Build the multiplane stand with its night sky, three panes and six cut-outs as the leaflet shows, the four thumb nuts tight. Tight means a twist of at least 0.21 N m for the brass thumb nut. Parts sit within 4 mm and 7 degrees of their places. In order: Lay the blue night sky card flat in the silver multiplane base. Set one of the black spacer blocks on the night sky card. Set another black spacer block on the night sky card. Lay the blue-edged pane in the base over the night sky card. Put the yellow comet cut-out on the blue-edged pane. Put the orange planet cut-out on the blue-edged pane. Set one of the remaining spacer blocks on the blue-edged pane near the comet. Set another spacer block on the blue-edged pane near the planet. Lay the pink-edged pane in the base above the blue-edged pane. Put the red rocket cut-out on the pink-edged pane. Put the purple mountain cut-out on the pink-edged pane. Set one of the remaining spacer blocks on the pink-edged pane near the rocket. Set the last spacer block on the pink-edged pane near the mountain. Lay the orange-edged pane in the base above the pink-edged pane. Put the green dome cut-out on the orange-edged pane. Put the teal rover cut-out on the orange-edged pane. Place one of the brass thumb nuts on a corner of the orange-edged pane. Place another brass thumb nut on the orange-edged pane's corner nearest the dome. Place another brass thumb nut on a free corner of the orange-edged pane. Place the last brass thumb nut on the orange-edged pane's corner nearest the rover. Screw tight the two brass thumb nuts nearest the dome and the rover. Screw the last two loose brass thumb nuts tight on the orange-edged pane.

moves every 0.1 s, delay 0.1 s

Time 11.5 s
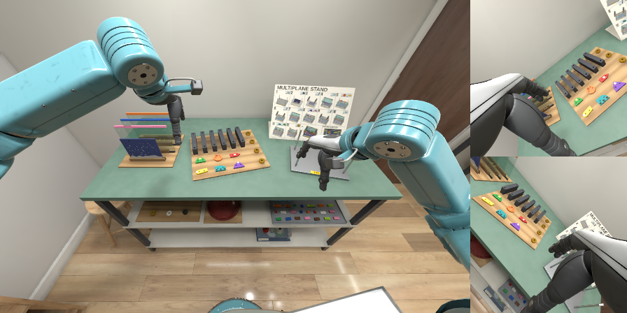C545 R552584323500600500482500598096t515488623i521606624m504606625e610580277 L462564344500600500518500402096t515512623i521394624m504394625e405538285 E489544

hold
R504502504500498500500e507495495
R509504509500494500500e518487487
R517508516500489500500e522485480
R524511523500485500500
R528513528501483500500
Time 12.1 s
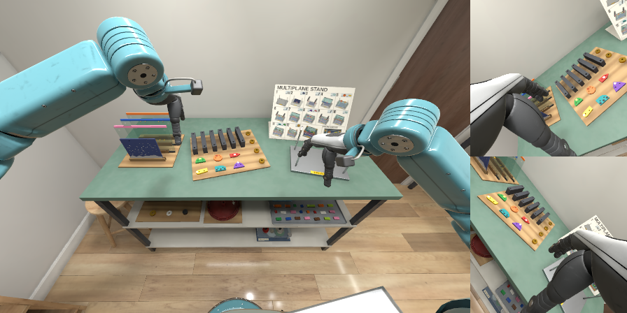C545 R557587328500600499471501596096t515488623i521606624m504606625e616576272 L462564344500600500518500402096t515512623i521394624m504394625e405538285 E489544

R529513529501482500500
R525511524501484500500
R519508518500488500500
R511505511500493500500
R504502505
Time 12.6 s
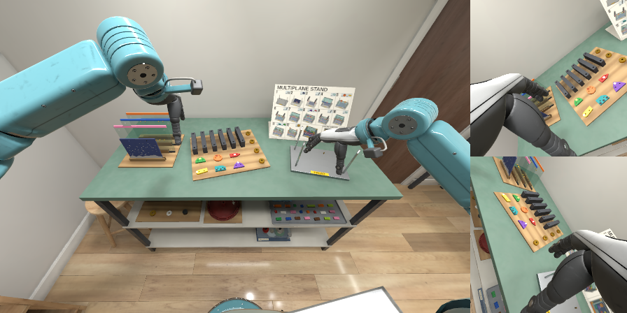C545 R570593340500600500445500584096t515488623i521606624m504606625e621573266 L462564344500600500518500402096t515512623i521394624m504394625e405538285 E489544

hold
hold
R500500499
B503501495
B511503482
B522506466
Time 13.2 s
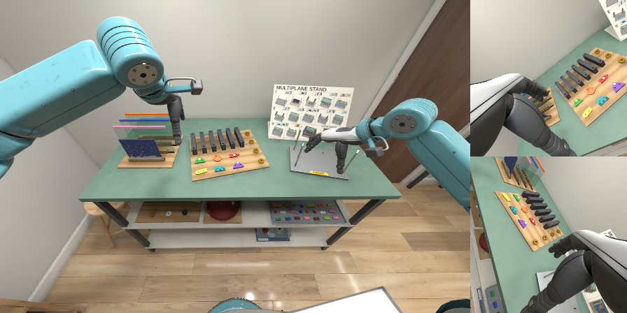C545 R571592341500600500445500583096t515488623i521606624m504606625e621573267 L462564344500600500518500402096t515512623i521394624m504394625e404538285 E489544

B533508451
B539509441
B542510436
B542510436
B539509441
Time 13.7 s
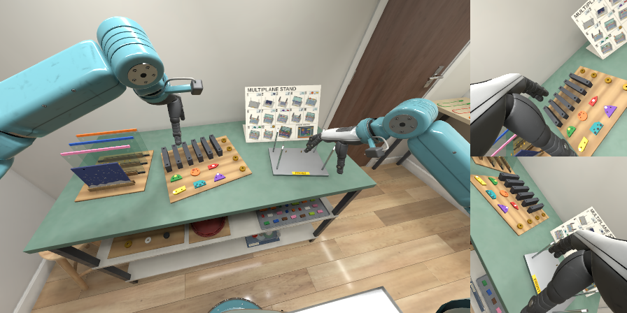C545 R571593341500600500445500584096t515488623i521606624m504606625e621573267 L462564344500600500518500402096t515512623i521394624m504394625e404538281 E489544

B532508451
B522506465
B512503481
hold
hold
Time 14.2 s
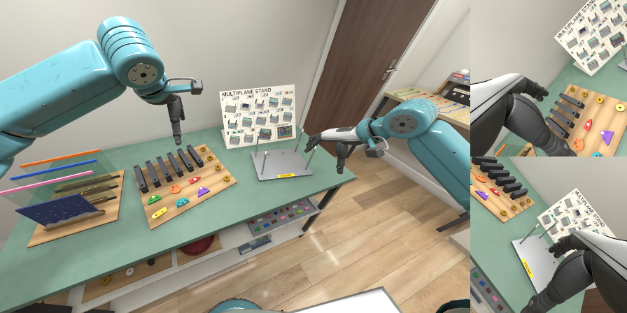C545 R571593341500600500445500584096t515488623i521606624m504606625e621573266 L462564344500600500518500402096t515512623i521394624m504394625e405538285 E489544

hold
hold
hold
hold
R500499500 L500499500
Re501504503 L500498500e501503502
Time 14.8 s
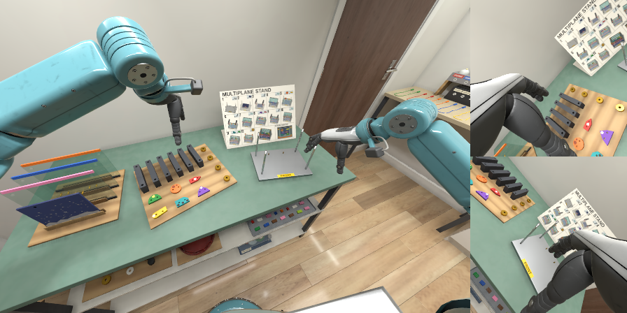C545 R571593341500600500445500584096t515488623i521606624m504606625e621573266 L462564344500600500518500402096t515512623i521394624m504394625e405538285 E489544

R500499500e502507505 Le501506504
Re502509506 Le501508504
Re502509507 L500499500e501507504
Re502509507 Le501508505
R500500500e502509506 L500500500e502508505
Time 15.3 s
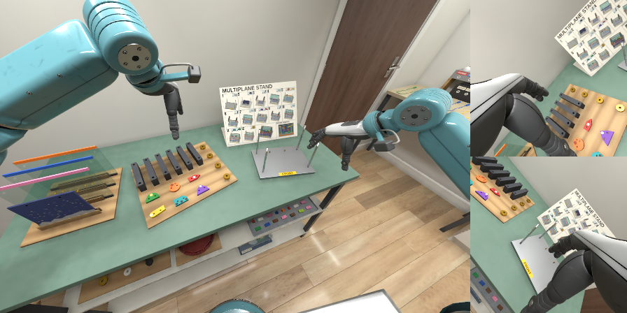C545 R571586339500600500445500584096t515488623i521606624m504606625e622570267 L462557342500600500518500402096t515512623i521394624m504394625e405534285 E489544

R500501500e501507505 Le501506504
Re501505503 L500501500
L500500499
hold
hold
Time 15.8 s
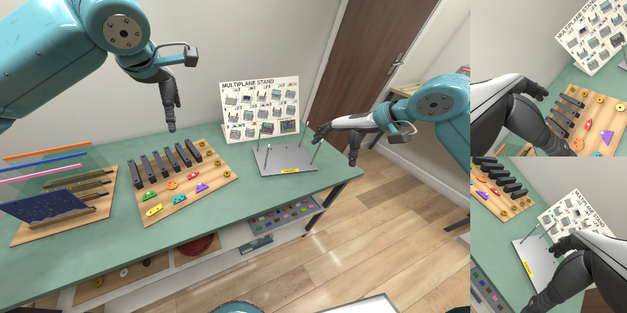C545 R571580337500600500445500583096t515488623i521606624m504606625e623567267 L462551340500600500518500402096t515512623i521394624m504394625e406531285 E489544

hold
hold
hold
hold
Ri501500500m501500500
Ri502500500m502500500
Ri502500500
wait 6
Li501500500m501500500
Li502500500m502500500
Li502500500
hold
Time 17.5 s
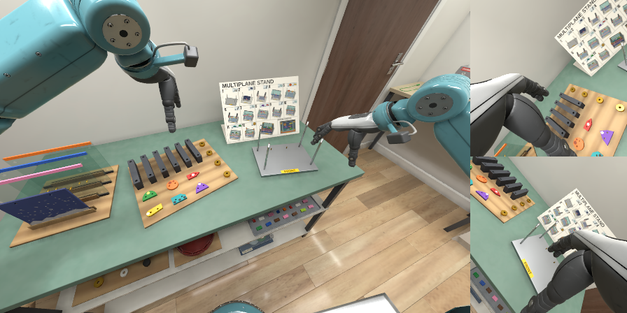C545 R571580337500600500445500583096t515488623i523606624m506606625e623567267 L462551340500600500518500402096t515512623i523395624m505394625e406531285 E489544

hold
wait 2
R499499505503496495500t500503501i500494501m500497500 L490504497500500499500t500497501i501506501m500503500
R498497510507492489500t500508501i500488501m500491500 L478508494501499497500t500492501i501512501m500509500
R497495514510489484500t500511501i501486501m500488500 L468512492501499496500t500489501i500514501m500512500
R496494517512487481500t500512500i501488500m500488500 L462514490501498495500t500488500i500512500m500512500
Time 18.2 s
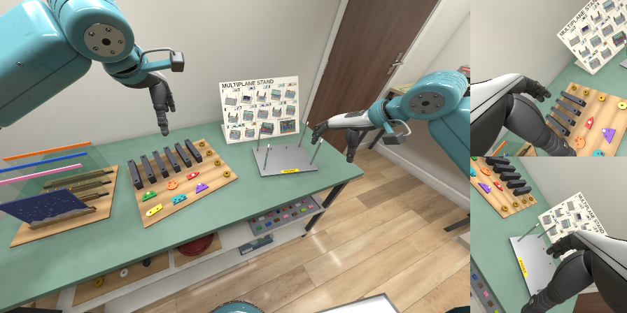C545 R571579340510599507439501579089t515494624i523596626m506600625e622566269 L456554338503600501518500402089t515506624i524404626m506400625e402534282 E489544

R496492519512486480500t500511500i500489500m500488500 L460514489501498494500t500489500i500511500m500512500
R495491520512485480500t500512500i500489500m500488500 L458515488501499494500t500488500i500511500m500512500
R494491520513485480500t500513500i500489500m501488500 L457515488502499495500t500487500i500511500m500512500e465514463
R493491519513485480500t500512500i500488500m501488500 L457515488502498495500t500488500i500512500m500512500e468511460
R491490518514486480500t500511500i500488500m500488500 L458515488501498495500t500489500i500512500m500512500
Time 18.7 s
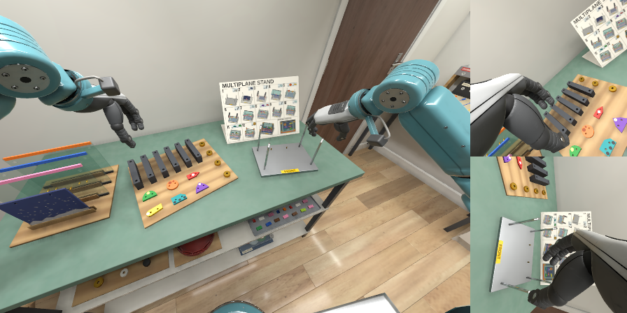C545 R570574351540585535422512561052t515512624i524578626m506581625e617564279 L434561333513599504521501402052t515488624i524422626m506419625e382543266 E489544

R489491518514486480500t500510500i500488500m500488500 L457516488501498494500t500490500i500513500m500512500
R487492517514486480500t500509500i500494500m500489500 L457516488501498494500t500491500i500506500m500512500
R484492516515486480500t500509500i500496500m500495500 L457515488501499495500t500490500i500505500m500505500
R482493515516486481500t500504500m500496500 L458515489501499495500t500496500m500505500
R480494514516486481500t500504500 L458515489502498494500t500496500
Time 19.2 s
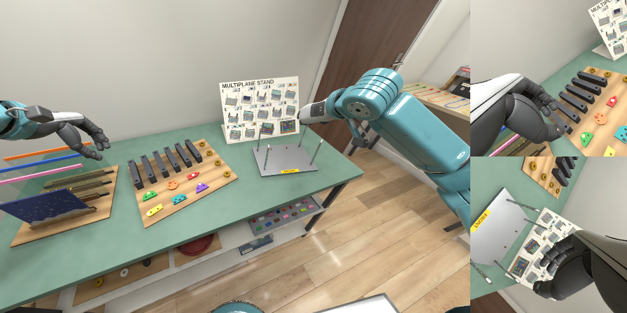C545 R564569362553552566415529545024t515527625i524565626m507566625e612565286 L411570327523597507524501403023t515473625i524436626m506435625e369548244 E489544

R478496512516487481500t500503499i500497499m500497499 L458515488502498494500t500498499i500503499m500502499
R475496510516487482500t500502500i500500499m500499500 L457516488501498495500t500492498i499505499m500504499
R472497508517487482500 L457515488501498495500t500499500i500501500m500501500
R470499506517486482500i500501500m500501500 L458515488502498494500t500496499i500501499m500502499
R469500503517486482500 L458515488502498494500t500502501i500497500m501498500
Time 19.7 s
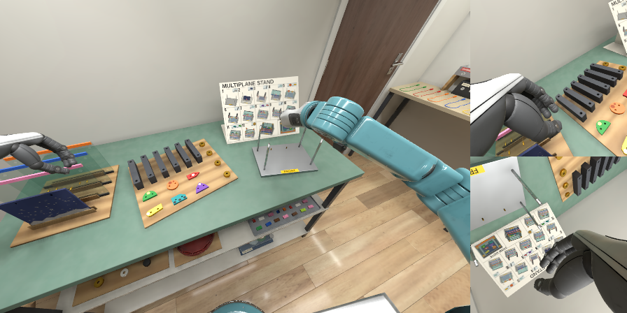C545 R550565369545510589419547535019t515529624i524564625m507564625e607568289 L389578321533594510527501404014t515468624i524440625m506439625e364546223 E489544

R468500500517486482500 L457516488501499495500
R468501498516486482500 L457516489501499495500i500498501m500498501
R468502496515486481500 L458516489502498495500
R468503494515487481500 L458515488502498495500
R468504491515487481500 L458515488501498495500
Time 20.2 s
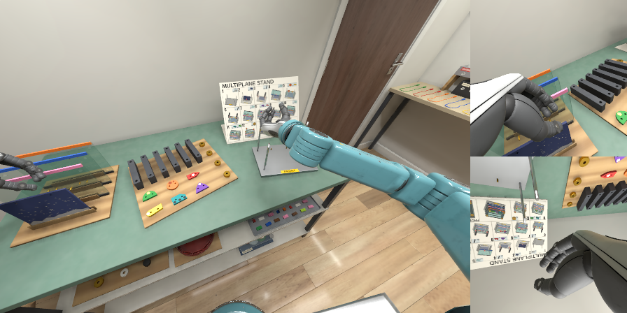C545 R531564369517471594430564532020t515529625i524564625m507564625e603573290 L366586315542590514530501405018t515469624i524437626m506437625e364543214 E489544

R469505489514486480500 L458516488501498494500
R469505487514486479500 L459516488502499494500
R470506485513486479500 L459515489502499495500
R470508483512487479500 L461515490501498496500
R471509482513487479500 L467513491501498496500
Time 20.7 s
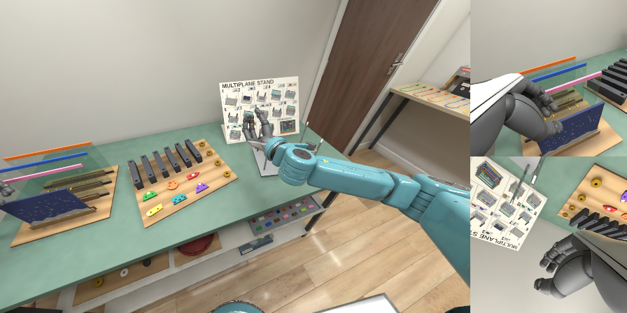C545 R513566361478449583449579535020t515529625i524564625m507564625e601574291 L343594309551584518533500406017t515469624i524437626m506437625e364546217 E489544

R471510481513486479500 L474509493501499497500e502509519
R472512481513487478500 L486505496
R473512482512487479500 L495501499
R477511484510489482500 L499501499
R483509487508492487500
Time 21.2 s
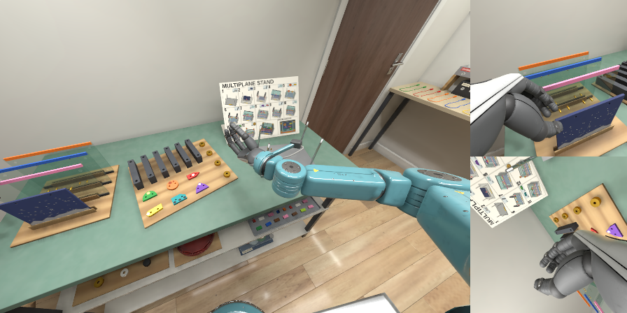C545 R495572350437450559475585546020t515529625i524564625m507564625e598571295 L334598307554582520534500406017t515469624i524437626m506437625e365551224 E489544

R491505493505495493500
hold
hold
hold
L504506502
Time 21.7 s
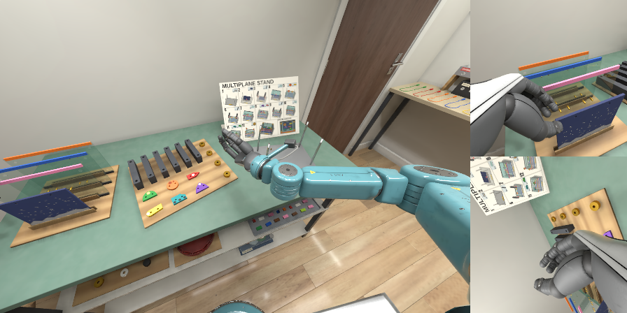C545 R492574348431451554478585549020t515529625i524564625m507564625e598571295 L334598306554582520535500406017t515469624i524437626m506437625e365550224 E489544

L508512503
L510515504
L510515504
L508512503
L505508501
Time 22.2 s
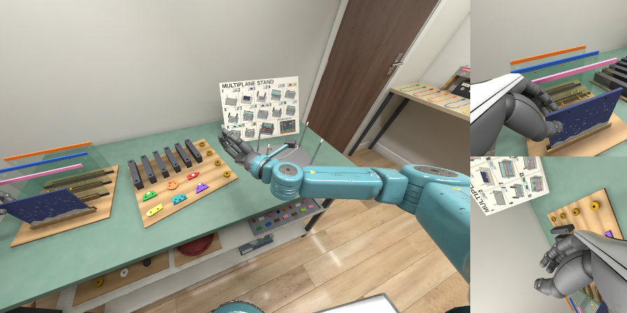C545 R492573348431451554478585548020t515529625i524564625m507564625e598571295 L339604308554582520534500406017t515469624i524437626m506437625e365552223 E489544

L502504501
hold
L500500500
hold
Lt500497500i500503500m500503500
Lt500495500i500506500m500505500
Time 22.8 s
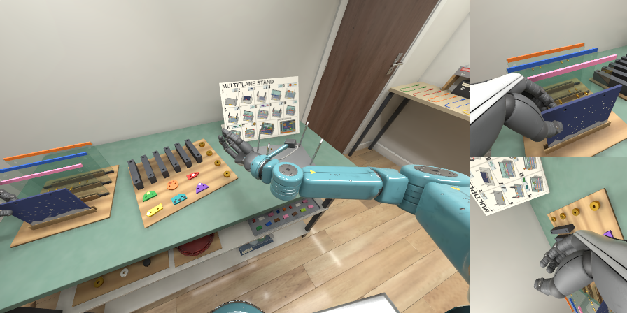C545 R492573348431451554478585548020t515529625i524564625m507564625e598571295 L340606308554582520535500406017t515469624i524437626m506437625e365552222 E489544

Lt500495500m500505500
Lt500495500i500506500m500505500
Lt500495500i500506500m500505500
Lt500495500i500506500m500505500
Lt499500500i500502499m500505500
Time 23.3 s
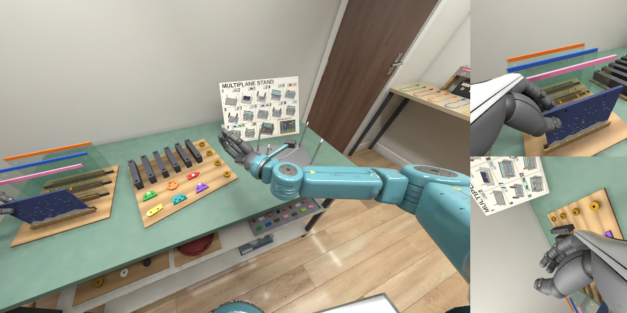C545 R492573348431451554478585548020t515529625i524564625m507564625e598571295 L339606308554582520535500406003t516463625i524445626m506445626e365552222 E489544

Lt500495498i499504498m500502499
Lt501487495i498506497m500504497
Lt502480493i498508497m500506496
Lt502481493i498509497m499507496
L500498500i498510496
L500492500m499508496
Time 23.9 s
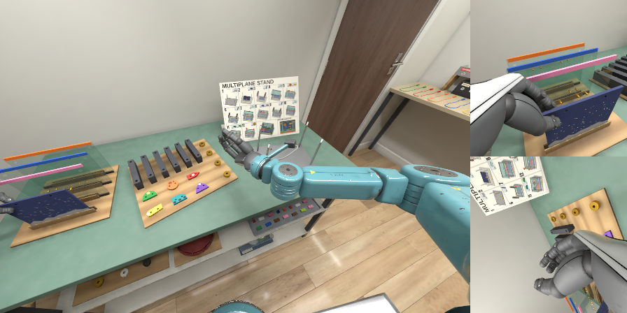C545 R492573348431451554478585548020t515529625i524564625m507564625e598571295 L339606308554582520535500406000t515461624i524447626m506446625e365552222 E489544

L501485500500500499500
L504478502499500499500m500507496
L510473504498499498500
L521473508496498496500
L531475512494498494500
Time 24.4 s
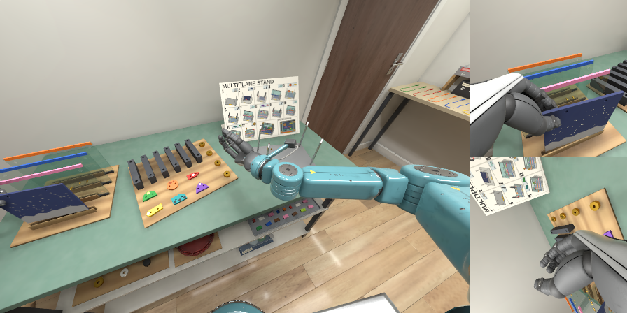C545 R492573348431451554478585548020t515529625i524564625m507564625e598571295 L343595309555581518536497407000t515461624i524447626m507446625e364549220 E489544

L538477516492498492500
R500500500 L541477517491497491500
L542478518491497491500
L542478519492497492500
L543479520492497492500
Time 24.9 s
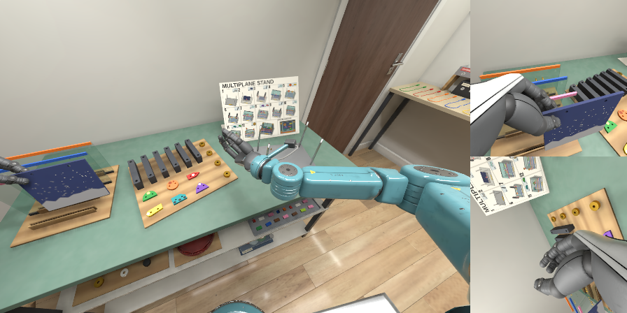C545 R492573348431451554478585548020t515529625i524564625m507564625e598571295 L364583318566575509538477410000t515461624i524447626m507446625e364546222 E489544

L542480521491497491500e502498524
L542482523491498491500e504498529
L541482524492497492500e506501530
L541484525492497492500e508501532
L541485526492497491500
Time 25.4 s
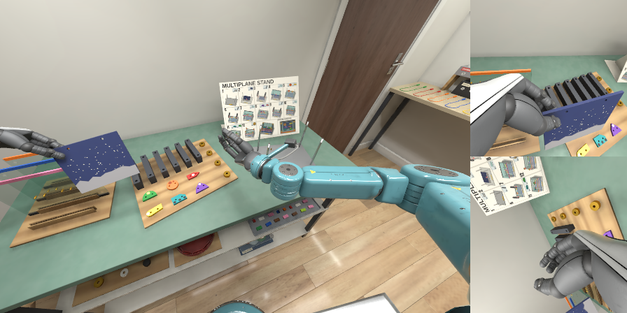C545 R492573348431451554478585548020t515529625i524564625m507564625e598571295 L388572329576565502538458418000t515461624i524447626m507446625e366546235 E489544

L541485528492497491500
L541486528492497492500
L542487526492497492500
L543488524492497492500
L544490523491497491500
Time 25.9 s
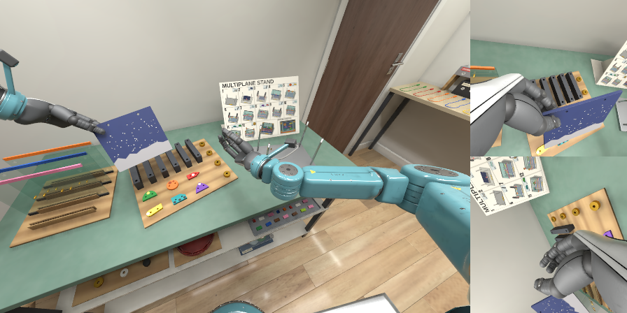C545 R492573348431451554478585548020t515529625i524564625m507564625e598571295 L411564343585553496534440428000t515461624i524447626m507446625e374545255 E489544

L545491522491496491500t503481493m499507497
L546492521490496491500
L547493519489497491500e526493529
L548494518489497490500
L546494518490496491500
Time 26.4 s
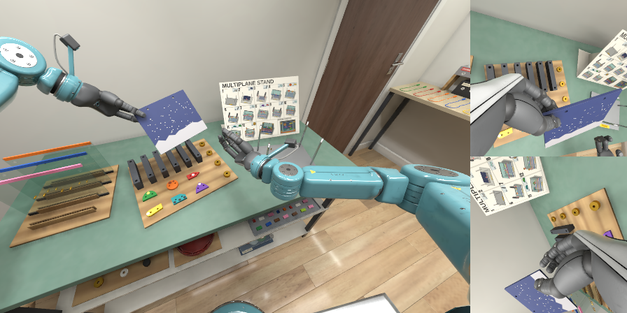C545 R492573348431451554478585548020t515529625i524564625m507564625e598570295 L436559354593537493527422443000t516461624i524447626m506446625e387543272 E489544

L539495515491497492500
L530495511493498494500
L516497506
L505499502499499499500
hold
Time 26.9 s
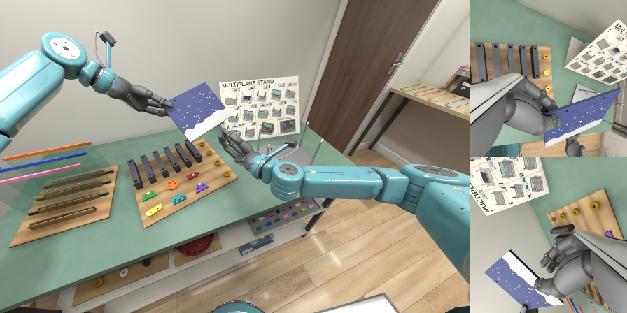C545 R492573348431451554478585548020t515529625i524564625m507564625e598570295 L452556360596527492521413455000t516461624i524447626m506446625e400542282 E489544

hold
R496501502499501502500
R490501504499501504500
R485500506500501506500
R483499508500502507500
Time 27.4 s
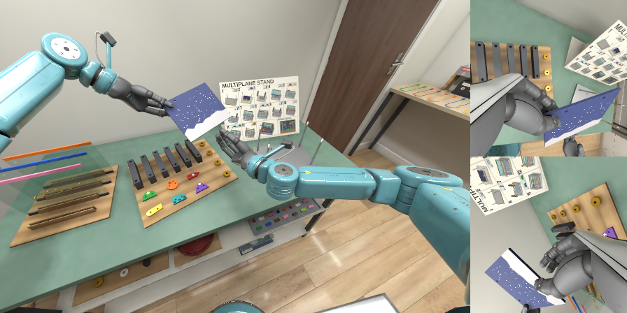C545 R489573349434449555475584548020t515529625i524564625m507564625e596572296 L452556360596526493521413455000t516461624i524447626m506446625e400542282 E489544

R483497509499501505500
R486494509500501503500
R490493507
R493495505
R497497503
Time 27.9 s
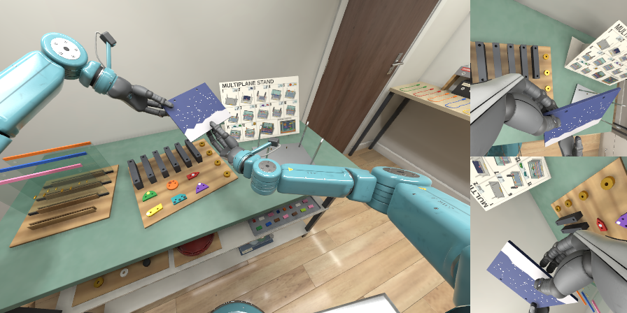C545 R482570353439444556470582549020t515529625i524564625m507564625e587576299 L452557360596527493521413455000t516461624i524447626m506446625e400542282 E489544

R499499501
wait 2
Rt500506499i500496500m500495500
Rt500506499
Rt500505500i500496500m500495500
Rt500503500i500496500m500495500
